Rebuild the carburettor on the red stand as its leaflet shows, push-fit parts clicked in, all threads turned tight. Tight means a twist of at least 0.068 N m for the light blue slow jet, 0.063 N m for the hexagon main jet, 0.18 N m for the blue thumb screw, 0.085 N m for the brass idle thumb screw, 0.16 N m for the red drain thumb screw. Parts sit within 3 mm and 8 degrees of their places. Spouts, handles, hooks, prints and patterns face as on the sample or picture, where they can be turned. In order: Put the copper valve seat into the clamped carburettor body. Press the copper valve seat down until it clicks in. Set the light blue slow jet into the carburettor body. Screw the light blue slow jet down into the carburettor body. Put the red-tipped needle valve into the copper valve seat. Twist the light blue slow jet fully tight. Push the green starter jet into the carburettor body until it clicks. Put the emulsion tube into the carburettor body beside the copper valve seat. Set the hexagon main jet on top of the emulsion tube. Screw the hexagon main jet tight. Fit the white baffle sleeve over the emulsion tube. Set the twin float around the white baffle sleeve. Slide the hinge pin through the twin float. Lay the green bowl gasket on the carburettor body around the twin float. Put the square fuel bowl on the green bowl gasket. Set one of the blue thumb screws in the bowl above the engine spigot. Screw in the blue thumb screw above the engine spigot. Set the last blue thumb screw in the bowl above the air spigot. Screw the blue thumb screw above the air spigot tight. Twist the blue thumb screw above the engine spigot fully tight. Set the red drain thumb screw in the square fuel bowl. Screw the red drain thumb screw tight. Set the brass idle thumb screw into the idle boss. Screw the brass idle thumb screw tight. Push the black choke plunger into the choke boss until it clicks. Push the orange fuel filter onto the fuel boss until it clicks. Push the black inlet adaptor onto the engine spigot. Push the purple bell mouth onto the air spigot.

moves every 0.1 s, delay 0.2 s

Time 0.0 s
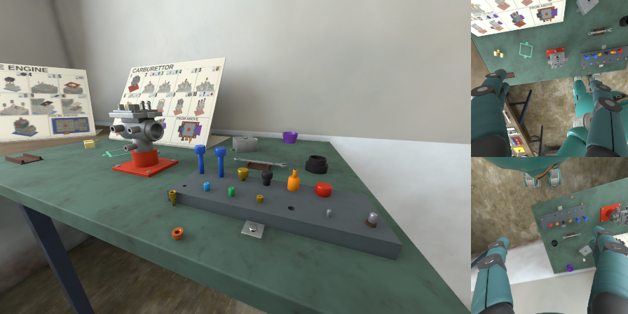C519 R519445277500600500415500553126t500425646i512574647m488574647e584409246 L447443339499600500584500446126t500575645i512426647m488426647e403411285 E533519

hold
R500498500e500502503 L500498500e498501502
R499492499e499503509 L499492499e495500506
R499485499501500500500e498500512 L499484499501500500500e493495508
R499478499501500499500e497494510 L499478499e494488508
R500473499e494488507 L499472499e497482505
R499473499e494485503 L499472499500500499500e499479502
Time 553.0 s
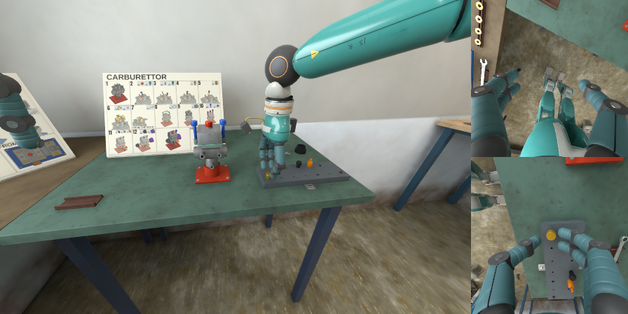C529 R518556336500600500485500599026t500478645i512521646m488521647e576473294 L426514281500600500587500549095t500556646i512445647m488444647e369453233 E491529

R500506500
hold
R500501500
hold
hold
Rt500503500i500496500m500496500
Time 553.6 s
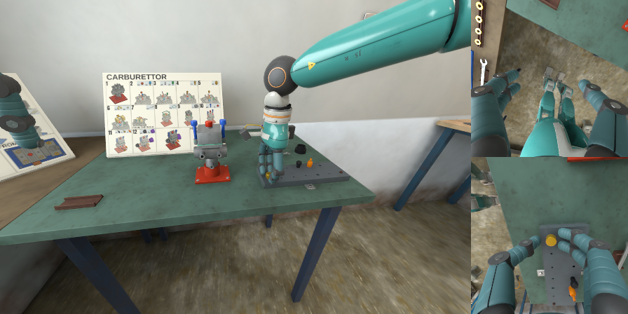C529 R518559336500600500485500599026t500478645i512521646m488521647e576476294 L426514281500600500587500549095t500556646i512445647m488444647e369453233 E491529

Rt500504501i500495500m500495500
Rm500495500
Rt500504500i500495500m500495500
Rt500505500i500495500m500495500
Rt500506500i500495500m500495500
Rt500505500i500495500m500495500
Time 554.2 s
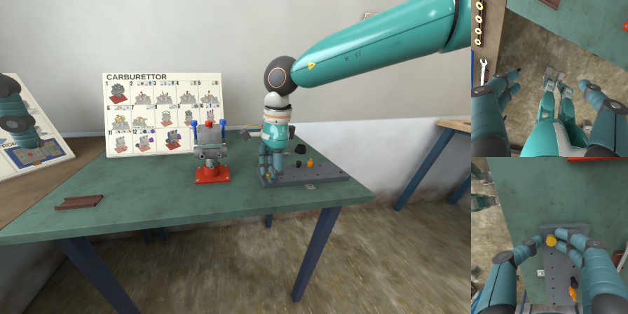C529 R518559336500600500485500599016t500482646i512516647m488515647e576476294 L426514281500600500587500549095t500556646i512445647m488444647e369453233 E491529

Rt500505500i500495500m500495500
Rt500501500i500499500m500499500
Rt500506497i500496498m500496498
Rt500511495i500493497m500492497
Rt500514493i500490495m500490495
Re497496501
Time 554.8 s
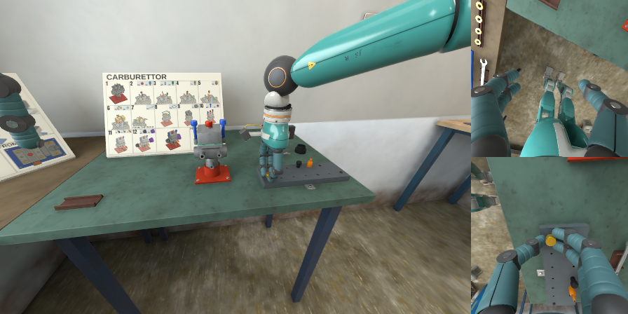C529 R518559336500600500485500599007t500487646i512512647m488512647e576476294 L426514281500600500587500549095t500556646i512445647m488444647e369453233 E491529

Rt500512495i500490496m500490496e494488502
Re492481503
Re490478504
Re489478504
Re487479503
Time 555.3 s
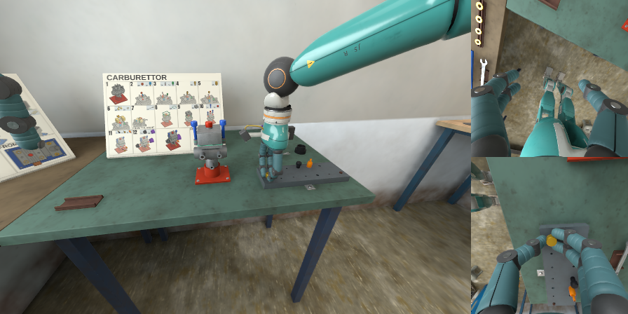C529 R518560336500600500485500599005t500489645i512511646m488511646e574471295 L426514281500600500587500549095t500556646i512445647m488444647e369453233 E491529

Re486480502
Re485481501
Re484482501
Re484482501
Re483484500
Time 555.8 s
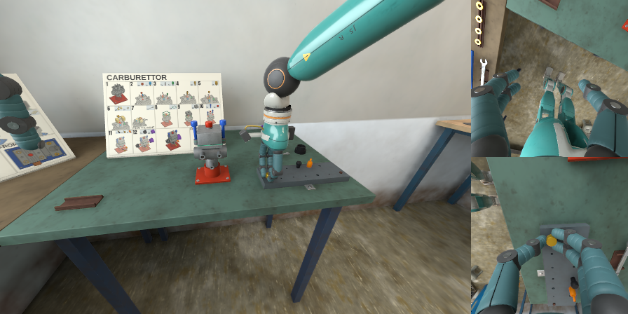C529 R518560336500600500485500599005t500489645i512511646m488511646e567460296 L426514281500600500587500549095t500556646i512445647m488444647e369453233 E491529

R500498500e486487499
R500494500e495492499
R500492500e502496500
R500490500e504495499
R499486500500501501500
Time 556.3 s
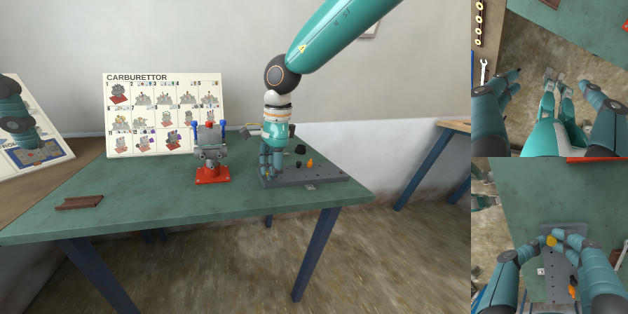C529 R518558336500600500485500599005t500489645i512511646m488511646e561452295 L427514281500600500587500549095t500556646i512445647m488444647e369453233 E491529

R499482499502504504500
R499481497503509508500
R499483496504515515500
R498486495505519520500
R498489495504521523500
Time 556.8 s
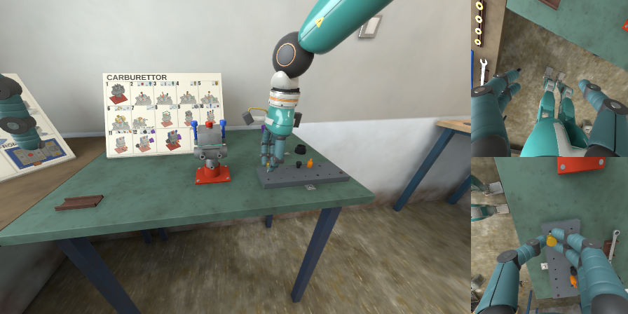C529 R517550335491600504494495600005t500489645i512511646m488511646e566446294 L426514281500600500587500549095t500556646i512445647m488444647e369453233 E491529

R497489495503520524500
R498490494501520524500
R498490494500519525500
R497490495498518525500
R497491495497517526500
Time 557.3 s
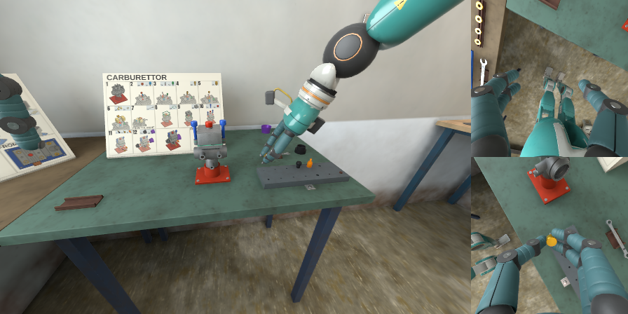C529 R515543333455587519534497594005t500489645i512511646m488511646e584442288 L426514281500600500587500549095t500556646i512445647m488444647e369453233 E491529

R496492494496517526500
R495492494496517525500
R493493494495517525500
R490495493495518525500e522537489
R487498493495519523500
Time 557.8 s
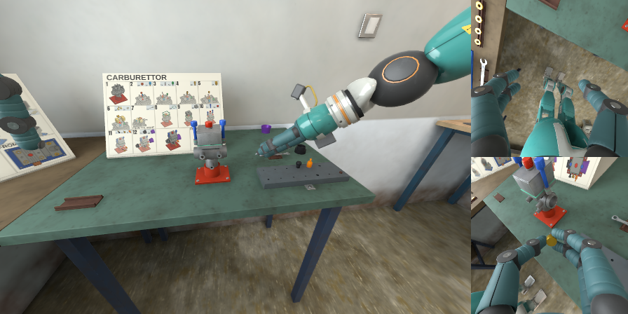C529 R512538330428560534558526577005t500489645i512511646m488511646e602452282 L426514281500600500587500549095t500556646i512445647m488444647e369453233 E491529

R481502492497521520500
R474508492500525514500e474524519
R472516492503529507500
R471520492506531502500
R471521492509530502500
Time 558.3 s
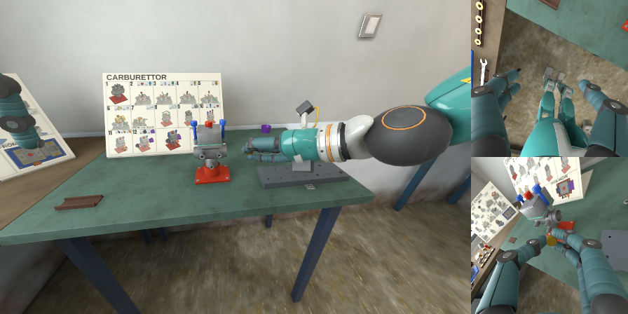C529 R502538327431536562570552548005t500489645i512511646m488511646e603467283 L426514281500600500587500549095t500556646i512445647m488444647e369453233 E491529

R470521493512528504500
R470521493515526506500
R469520493519524508500
R472518496519519504500
R480514501514511493500
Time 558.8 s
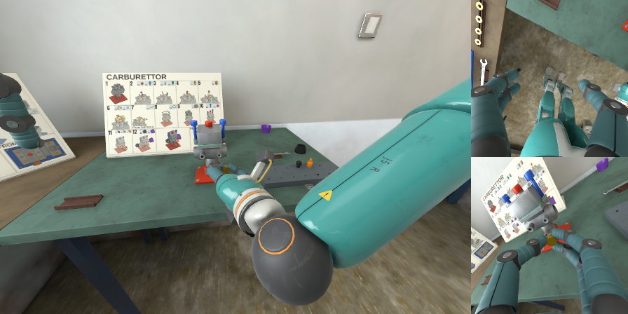C529 R485550323474512596583553516005t500489645i512511646m488511646e563506286 L426514281500600500587500549095t500556646i512445647m488444647e369453233 E491529

R488509506509504486500e476511491
R495506508504501486500
R498504506502500489500
hold
hold
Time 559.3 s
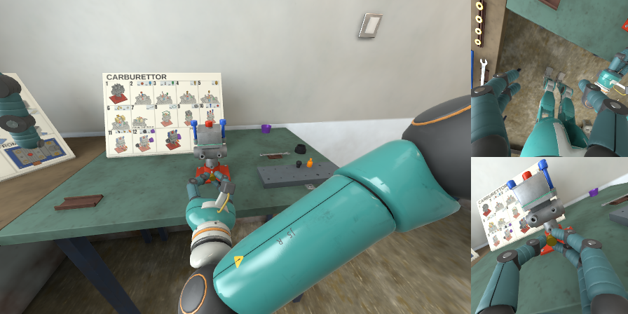C529 R480555325485500599592537514005t500489645i512511646m488511646e550513281 L427514281500600500587500549095t500556646i512445647m488444647e369453233 E491529

hold
R500500500
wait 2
R500500501
R499500503
R499500505
R499500505
